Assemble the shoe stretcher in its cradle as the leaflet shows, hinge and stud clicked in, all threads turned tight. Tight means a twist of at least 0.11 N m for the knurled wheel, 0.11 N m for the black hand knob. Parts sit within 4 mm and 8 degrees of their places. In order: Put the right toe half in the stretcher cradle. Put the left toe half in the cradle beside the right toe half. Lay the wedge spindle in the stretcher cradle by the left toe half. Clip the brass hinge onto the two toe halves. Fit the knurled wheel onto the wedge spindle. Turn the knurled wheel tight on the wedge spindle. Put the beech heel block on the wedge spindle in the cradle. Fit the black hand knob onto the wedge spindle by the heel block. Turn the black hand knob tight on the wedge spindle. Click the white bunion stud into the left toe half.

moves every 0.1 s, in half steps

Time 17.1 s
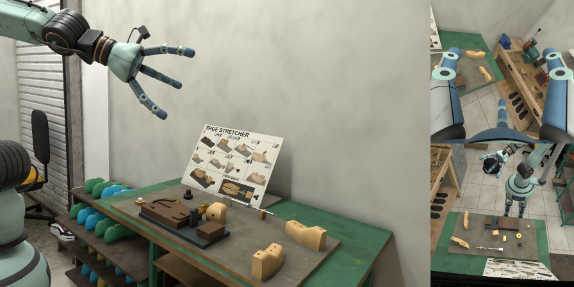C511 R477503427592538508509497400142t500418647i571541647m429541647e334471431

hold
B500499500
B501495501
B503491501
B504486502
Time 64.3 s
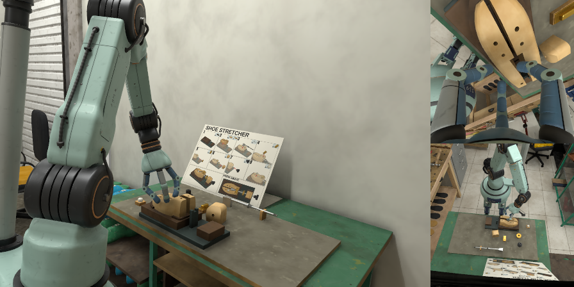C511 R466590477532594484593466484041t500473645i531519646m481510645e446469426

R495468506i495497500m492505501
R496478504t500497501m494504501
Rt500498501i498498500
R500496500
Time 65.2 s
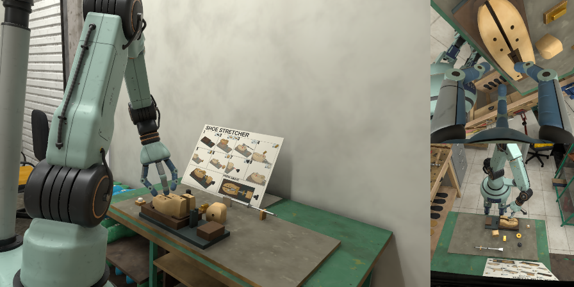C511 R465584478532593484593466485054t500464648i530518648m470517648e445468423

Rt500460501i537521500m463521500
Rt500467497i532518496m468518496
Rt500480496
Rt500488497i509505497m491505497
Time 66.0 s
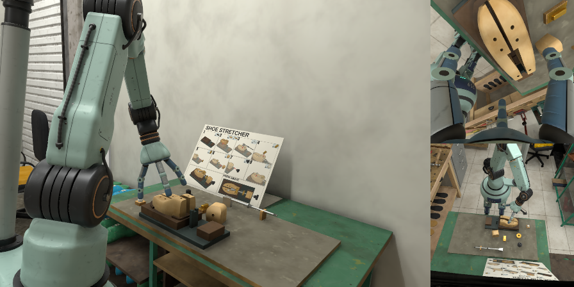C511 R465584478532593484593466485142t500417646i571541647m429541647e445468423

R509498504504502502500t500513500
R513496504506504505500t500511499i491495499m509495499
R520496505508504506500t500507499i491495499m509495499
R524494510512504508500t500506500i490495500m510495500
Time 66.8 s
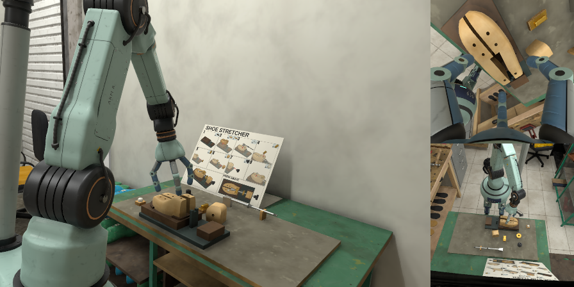C511 R474582482520598498595480474095t500440646i546527647m454527647e449466417

R544496515530506511500t500508500i490494496m510494496
R543498517533506510500t500509500i490494493m510494493
R543500517534504508500t500509500i489494488m511494488
R546502516530504511500t500510499i489494489m511494489
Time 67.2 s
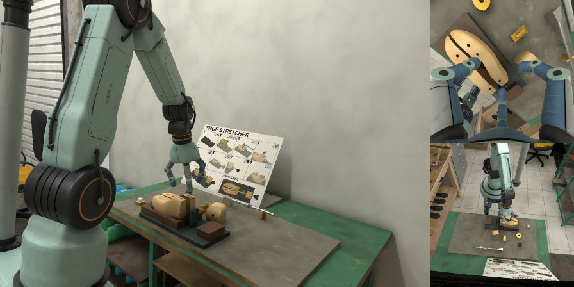C511 R484581486513597521594495468067t500451646i533519640m467519640e451465412

R548504515524506514500t500512493i490494493m510494493
R549504518516506517500t500512490i491495497m509495497
R548506520509504522500t500512488i496498499m505497499
R546508521503504526500t500511492i496498500m504498500
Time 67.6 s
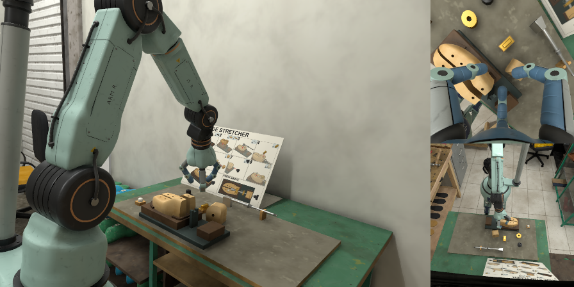C511 R494582490501594533592512464041t500466637i522513633m478513633e457467415

R547508521502504528500t500508496
R548508520501504530500t500506499
R547508519499504529500t500505500
R545510518497506528500t500495501i497498498m503498498
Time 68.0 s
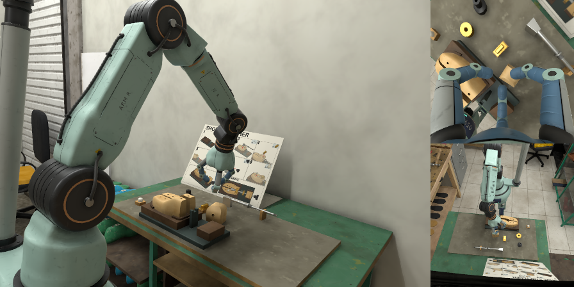C511 R504584495481592534586532461032t500475633i520512633m480512633e469473423

R547514519499506529500t500502500i500499500m500499500
R547514519502506528500m499500500
R547514519504506527500i501501501
R545516518505506525500
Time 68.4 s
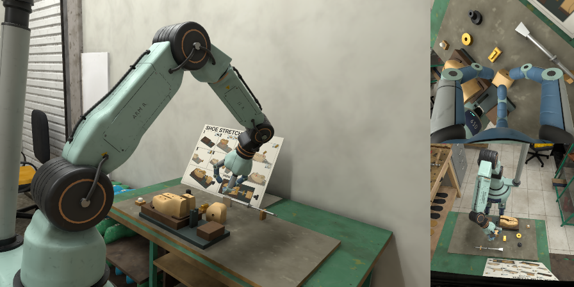C511 R514586499464586535576549458030t500476633i520511633m480511632e482484430

R543518517508506524500
R543518517509508522500
R543520517510508521500
R539522515510506521500
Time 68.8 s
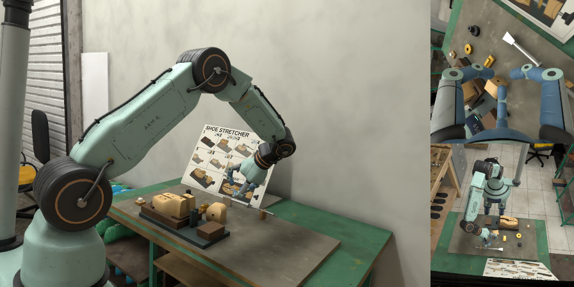C511 R523590503452576542564564457030t500477633i520512633m480511633e494496433

R538522514508504520500
R533520514505504516500
R530518513506504514500
R524516510505504512500
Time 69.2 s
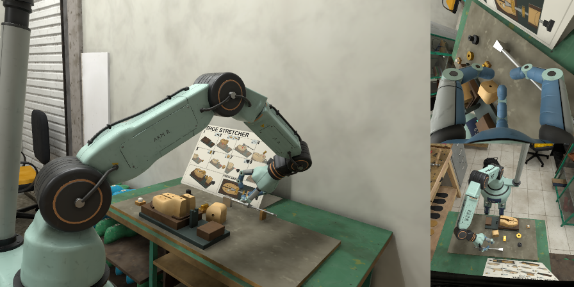C511 R530594506443567547554574459030t500477633i520512633m480511633e503509435

R519514507504504511500
R515512505504504509500
R513508506504502506500
R507506504
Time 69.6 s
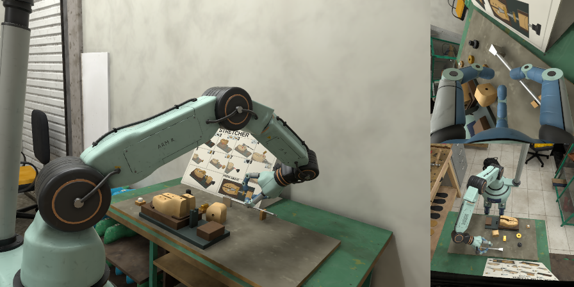C511 R534596508440562550548578460030t500477633i520512633m480511633e507516436

R504502502501500503500
R500500500
hold
hold
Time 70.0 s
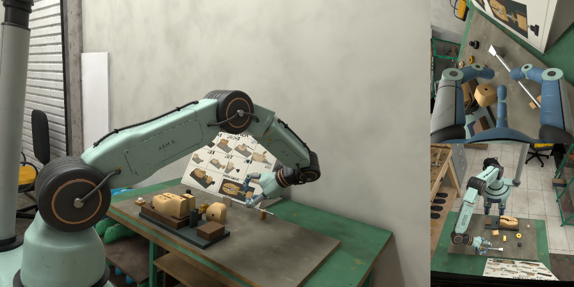C511 R534596508439561551547579460030t500477633i520512633m480511633e508517436

R502518501501502498500
R502534501
R502536501
R502530501
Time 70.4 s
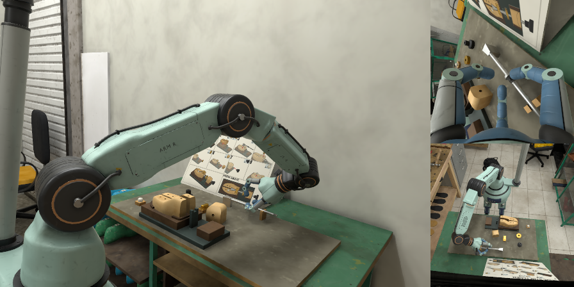C511 R535602508440561551547579460030t500477633i520512633m480511633e509520437

R500530500
R500526500
R500516500
hold
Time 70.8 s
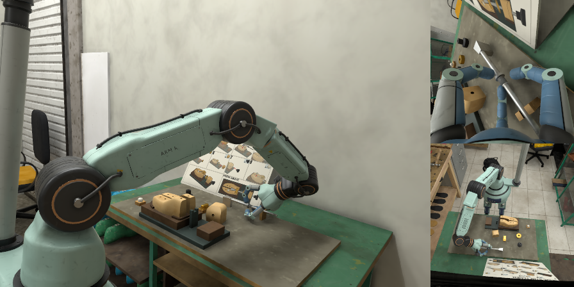C511 R535607508440561551547579460030t500477633i520512633m480511633e510523437

hold
Rt500505500i496497500m504498500
hold
Ri495497500m504498500
Rt500499500i495497500m504498500
